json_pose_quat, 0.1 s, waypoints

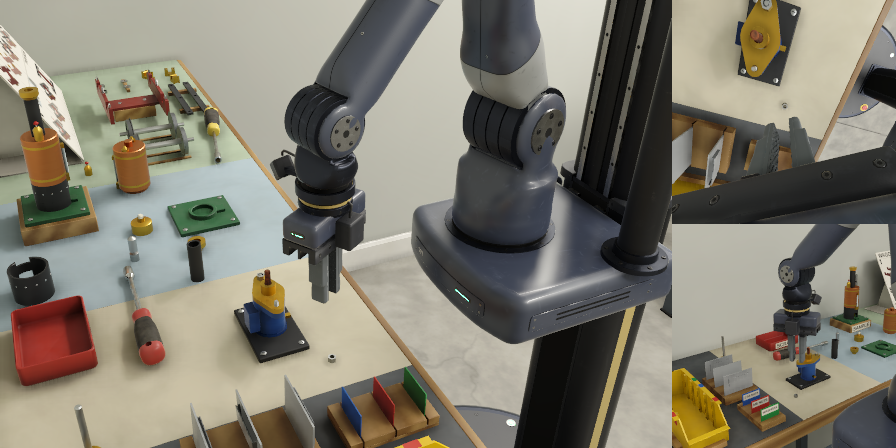R 380 81 976, 0 0 -100, -84 -54 0, 15. Base. Camera 667 758 1519, -35 -78 -52, -91 40 0
{"arm": {"position": [0.380, 0.081, 0.976], "rotation": [0.001, 0.879, -0.478, 0.000], "gripper": 0.015}, "base": [0.000, 0.000, 0.000]}

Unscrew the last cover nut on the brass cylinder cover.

{"arm": {"position": [0.390, 0.054, 0.996], "rotation": [0.001, 0.746, -0.666, 0.000]}}
